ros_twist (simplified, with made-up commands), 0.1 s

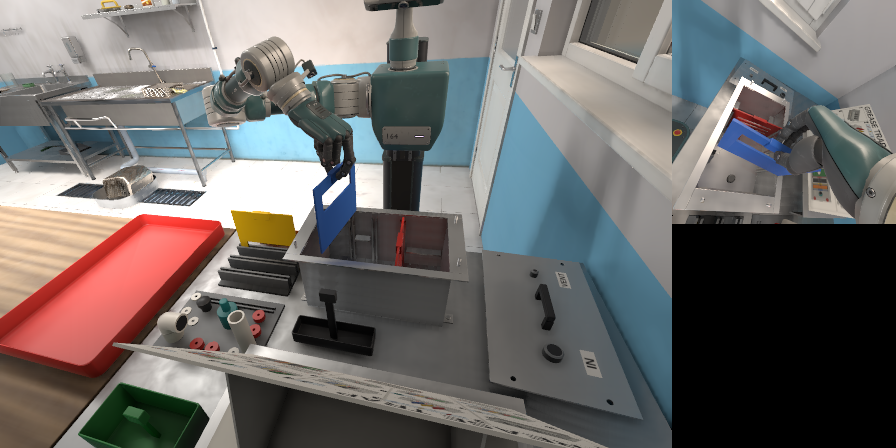R 455 -94 315, 0 2 -100, 22 97 2, 7, tips 14 35 124, 23 57 126, 6 57 126, -10 42 56, -22 42 51. Base. Camera 995 73 587, -77 -26 -58, -26 96 -9

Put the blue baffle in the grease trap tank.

twist: {linear: {x: 0.004, y: 0.007, z: -0.060}, angular: {x: 0.04, y: 0.03, z: 0.05}}
gripper: {position: 0.000}
thumb: {thumb_x: 0.000, thumb_y: 0.000, thumb_z: 0.000}
index: {index_x: 0.000, index_y: 0.000, index_z: 0.000}
middle: {middle_x: 0.000, middle_y: 0.000, middle_z: 0.000}
ring: {ring_x: 0.000, ring_y: 0.000, ring_z: 0.000}
little: {little_x: 0.000, little_y: 0.000, little_z: 0.000}
cmd_vel: {linear: {x: 0.000, y: 0.000}, angular: {z: 0.00}}
